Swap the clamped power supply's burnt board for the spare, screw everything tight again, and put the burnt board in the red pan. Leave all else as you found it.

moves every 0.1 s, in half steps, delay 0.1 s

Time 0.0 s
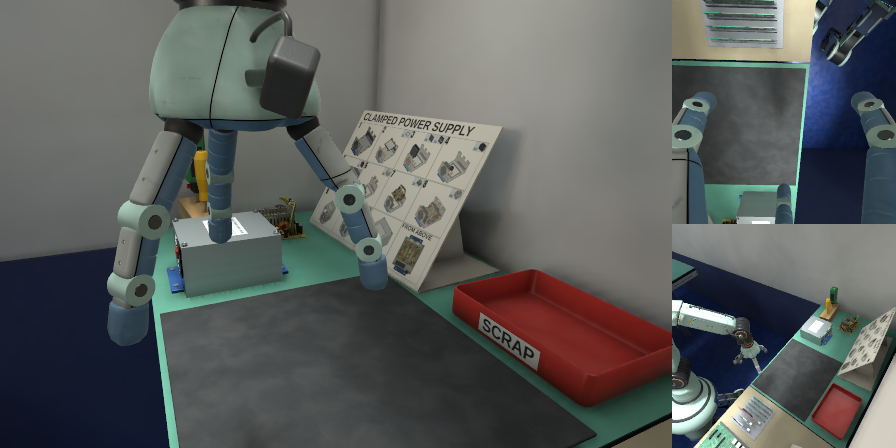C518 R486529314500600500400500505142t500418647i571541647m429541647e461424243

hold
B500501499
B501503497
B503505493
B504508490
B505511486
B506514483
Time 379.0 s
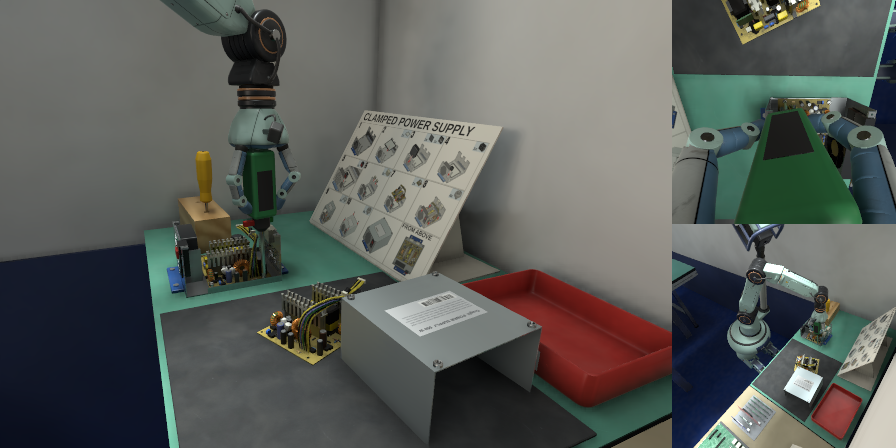C518 R469548423502600493400502506037t500475645i531515646m488515643e418452366

R499514496498504501500i457483477m519477483
hold
Ri457484476m519476482
hold
Ri457484476m518475482
hold
Ri456485476m518474482
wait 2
R499506496498502501500t501528486i456486476m518473482
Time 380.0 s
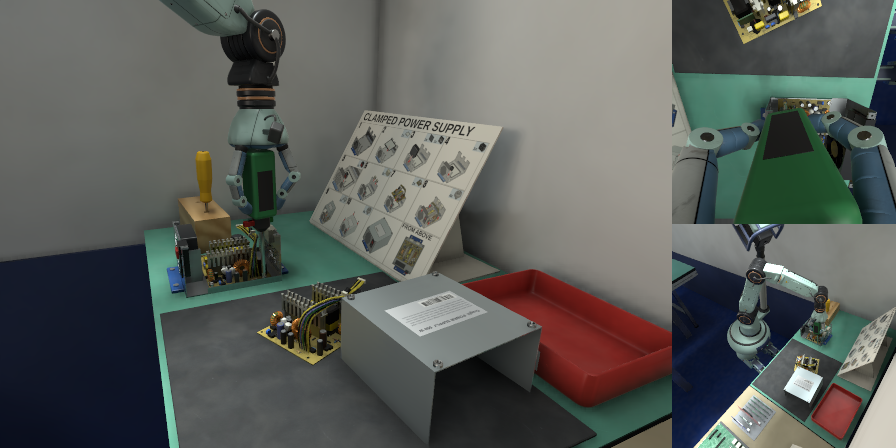C518 R469548423502600493400503505036t500475645i530516646m488514643e418451365

R499498496498496501500
R497496497500486502500t501528486i455486474
R497496497500474502500
R499496498500470502500
R498494500500474500500t501529485i461483476m523476480
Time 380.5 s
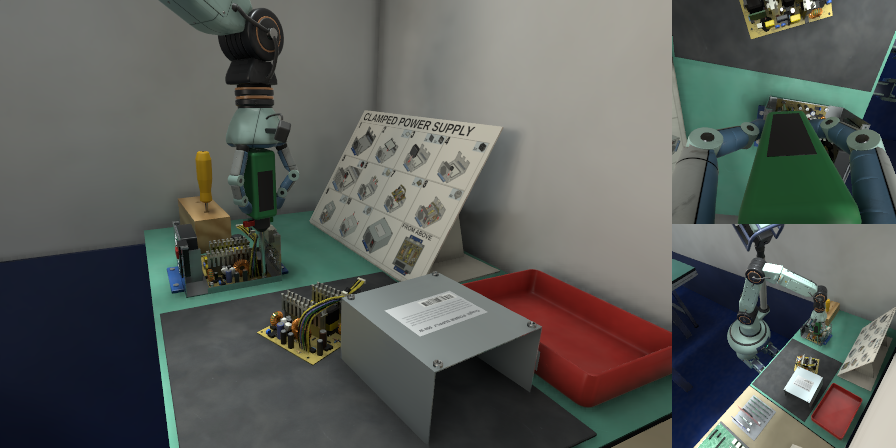C518 R469548422503600493401502487035t500474646i522520645m483511644e418451365

R498486501500484500500t501529485i467480479m525478479
R500478502500498500500t501530484i471479480m527480478
R501476502500522500500i473473479m531486479
R502474500500542500500
R500470492500542500500
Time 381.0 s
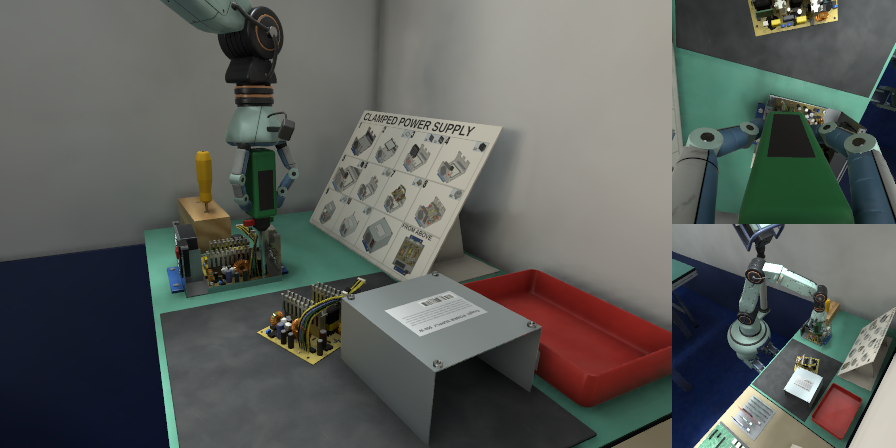C518 R469547422502600493401501487035t500473646i521520646m482511645e417451364

R492464482500534498500
R472462469499520498500t500530484i465476475m525482479
R452460460
R437490462
R437504473i467476477m525485481
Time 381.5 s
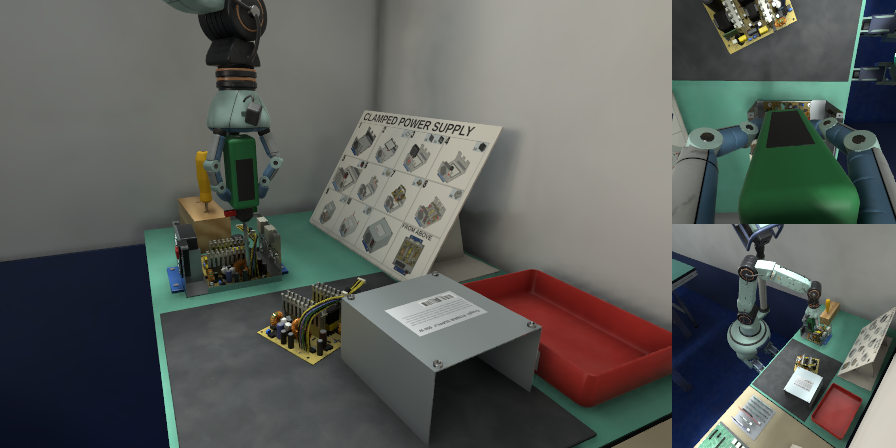C518 R462541416502600493400502507034t500472646i524518647m485510643e412447358

R440506484500502502500
R450506494i469475477m526485481
R473504500
hold
R500500500
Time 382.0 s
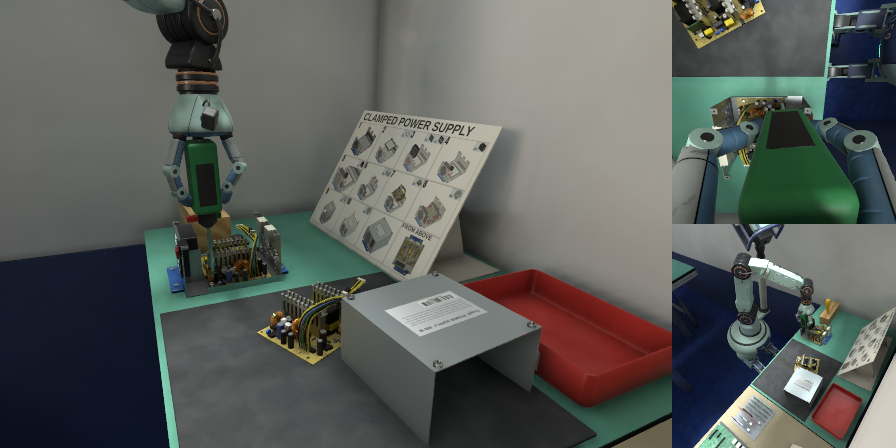C518 R450543413501600492400502508034t500472646i524518647m485510643e406444351

hold
R500500500
R500506502494500501500i469474477m526486481
R497510503490500500500
R497508505
hold
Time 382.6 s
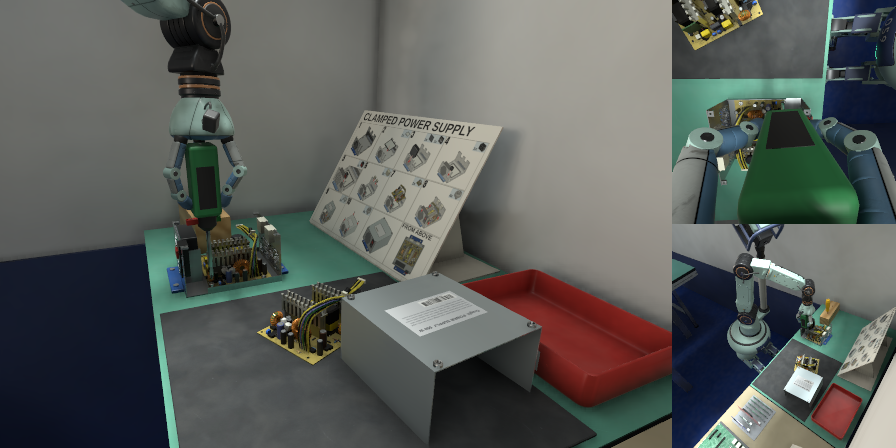C518 R450545413501599488400502508034t500472646i524518647m486511643e407445354

hold
Rt500531483i469473477m526486481
hold
R500500500
R500502498
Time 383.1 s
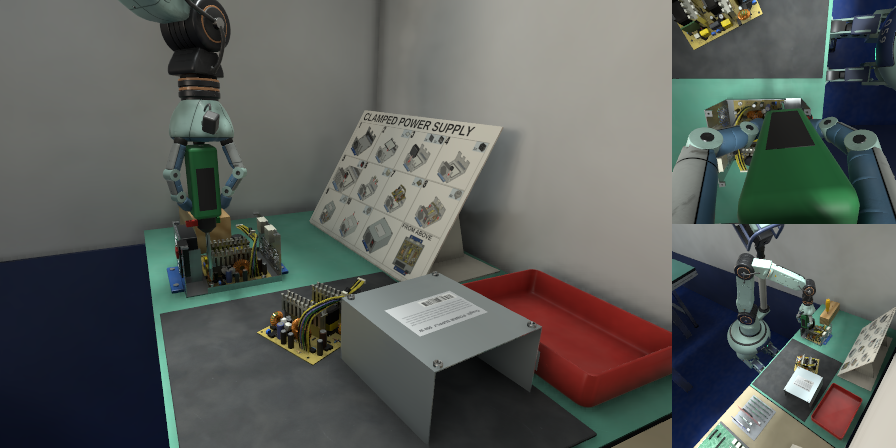C518 R449545413501599488400502508034t500473646i524518647m486511643e408445354

R500506498
R500510500
R500510502
R500510500
R500514500i469472477m526487482
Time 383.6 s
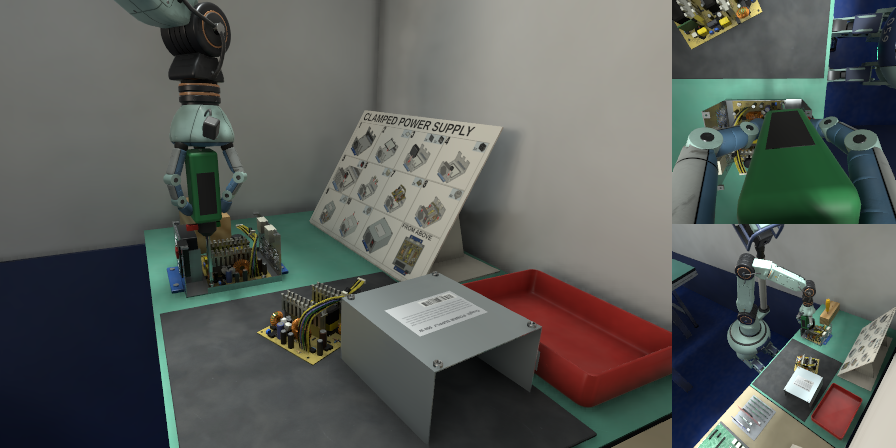C518 R449547413501599488400502508034t500473646i525518647m486511643e408445355

R499516498
hold
Rt500529484i465477476m522482482
hold
hold
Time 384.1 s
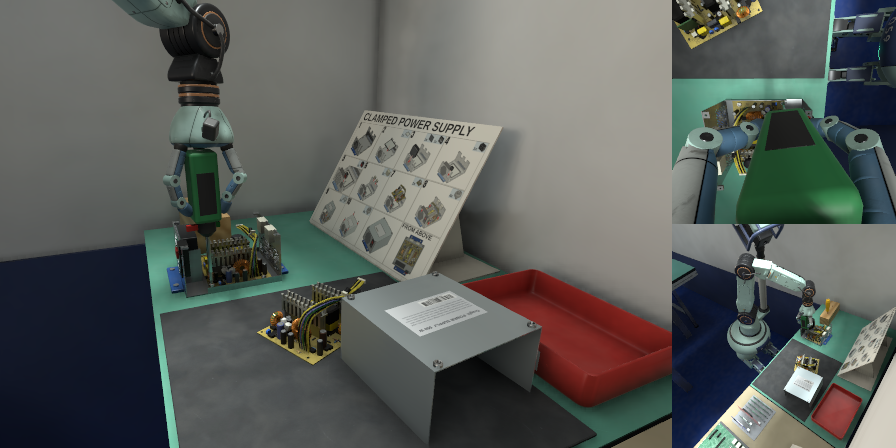C518 R449547413502599488400502508034t500473646i525518646m487511642e408445355

R500514500
R500514500t500530485i467477479m524485483
hold
hold
hold
